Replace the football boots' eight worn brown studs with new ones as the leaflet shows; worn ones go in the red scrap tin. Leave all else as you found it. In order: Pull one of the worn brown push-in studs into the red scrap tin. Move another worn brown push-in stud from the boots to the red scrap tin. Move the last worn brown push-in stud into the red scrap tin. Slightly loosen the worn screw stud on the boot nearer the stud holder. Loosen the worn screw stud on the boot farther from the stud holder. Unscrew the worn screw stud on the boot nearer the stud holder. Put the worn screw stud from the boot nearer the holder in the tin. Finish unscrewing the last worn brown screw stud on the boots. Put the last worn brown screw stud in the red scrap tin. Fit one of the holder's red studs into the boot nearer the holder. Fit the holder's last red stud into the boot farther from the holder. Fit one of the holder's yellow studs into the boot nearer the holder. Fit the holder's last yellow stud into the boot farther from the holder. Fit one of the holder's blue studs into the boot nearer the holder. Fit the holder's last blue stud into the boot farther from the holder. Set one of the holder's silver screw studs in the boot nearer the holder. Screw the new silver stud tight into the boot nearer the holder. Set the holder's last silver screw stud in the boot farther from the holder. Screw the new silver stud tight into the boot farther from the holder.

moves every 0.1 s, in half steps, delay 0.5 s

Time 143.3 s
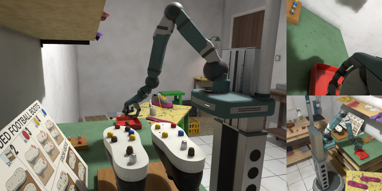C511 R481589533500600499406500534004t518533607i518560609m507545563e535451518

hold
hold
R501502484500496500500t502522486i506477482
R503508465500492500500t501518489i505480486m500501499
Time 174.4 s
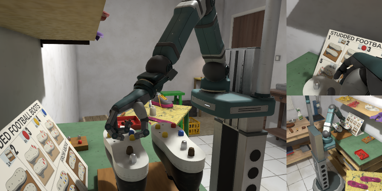C511 R490552366513583446404496471012t517528607i518566608m506543574e551453458

hold
hold
hold
Rt500505500i500495500
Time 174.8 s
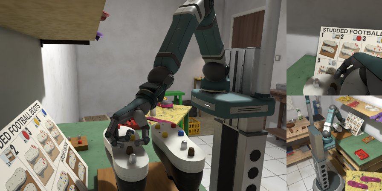C511 R490557366513577437402501481012t517528607i518566608m506543574e549456456

hold
Ri500495500
Ri500494500
Rt500499500i501494500
Rt500496500i500497500
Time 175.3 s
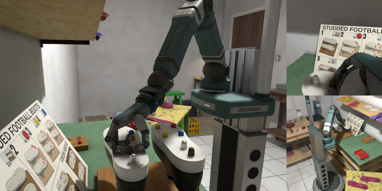C511 R490559366513577437402500480012t517528607i518566608m506543574e548457455

Rt501502498i501496497
Rt501504498i501495497m500500498
R503500499508494502500t501505498
R503500499519486506500t500505498i501494497m500500498
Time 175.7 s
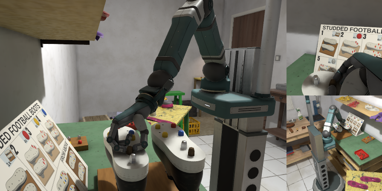C511 R490559366513577437402500480005t517532607i518560609m506543574e548457455

R501500498529478509500i501493496m500500498
R501500496536470511500t500505498i501492496
R501502496539464514500t500506497
R501502496536460518500
R504502495534458519500t500507497i502491496m500500499
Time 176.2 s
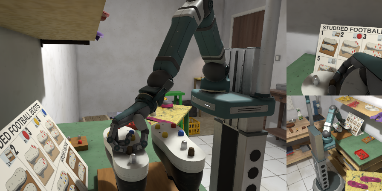C511 R490559367513578439402500479004t518532606i518559609m506543572e548457455

R504502495531456520500
R504502495529456522500t499507496i502490495
R503502497526456523500
R503502499524454524500t500509496i502488494m500501499
